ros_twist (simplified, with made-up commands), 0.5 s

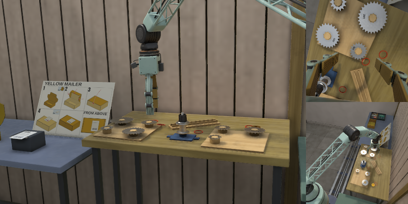R 826 -532 99, -2 0 -100, 23 -97 -1, 129. Base. Camera 228 912 463, 37 -90 -21, -93 -37 -4

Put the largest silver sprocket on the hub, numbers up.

twist: {linear: {x: 0.227, y: -0.001, z: 0.001}, angular: {x: 0.01, y: 0.00, z: 0.31}}
gripper: {position: 0.129}
cmd_vel: {linear: {x: 0.000, y: 0.000}, angular: {z: 0.000}}
